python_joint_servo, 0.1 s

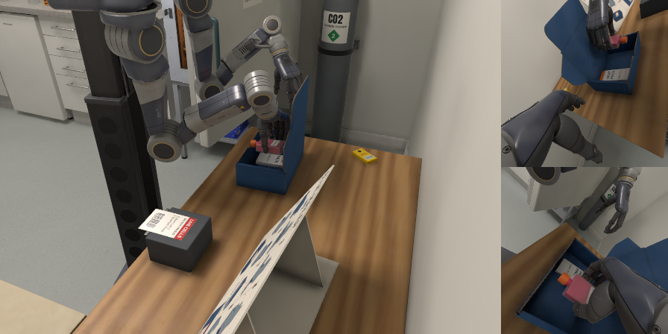R joints -62 13 54 112 23 -105 -66, 359 -40 918, 5 -5 -100, 15 99 -4, 44, tips 14 16 124, 21 75 125, 4 74 126, -12 72 122, -28 70 109. L joints 31 10 0 114 40 -112 -63, 372 255 938, 0 0 -100, -63 78 0, 96, tips 15 9 124, 21 -102 126, 4 -102 126, -13 -102 122, -28 -101 104. Torso joints 641. Base. Camera 490 -1038 1507, -15 82 -56, 98 18 -1
right.servo_j([-1.076, 0.226, 0.938, 1.956, 0.400, -1.834, -1.151])
right.gripper.move(0.044)
right.move_thumb(0.014, 0.016, 0.124)
right.move_index(0.021, 0.075, 0.125)
right.move_middle(0.004, 0.074, 0.126)
right.move_ring(-0.012, 0.072, 0.122)
right.move_little(-0.028, 0.070, 0.109)
left.servo_j([0.550, 0.172, 0.003, 1.986, 0.703, -1.959, -1.105])
left.gripper.move(0.096)
left.move_thumb(0.015, 0.009, 0.124)
left.move_index(0.021, -0.102, 0.126)
left.move_middle(0.004, -0.102, 0.126)
left.move_ring(-0.013, -0.102, 0.122)
left.move_little(-0.028, -0.101, 0.104)
torso.move(0.641)
base.move(0.000, 0.000, 0.000)

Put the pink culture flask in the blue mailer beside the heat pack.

right.servo_j([-1.080, 0.214, 0.940, 1.948, 0.407, -1.814, -1.149])
right.gripper.move(0.029)
right.move_thumb(0.015, 0.030, 0.122)
right.move_index(0.021, 0.067, 0.124)
right.move_middle(0.005, 0.071, 0.125)
right.move_ring(-0.012, 0.069, 0.121)
left.servo_j([0.550, 0.173, 0.003, 1.985, 0.703, -1.958, -1.105])
left.move_middle(0.003, -0.103, 0.126)
left.move_ring(-0.013, -0.103, 0.122)
left.move_little(-0.028, -0.102, 0.104)
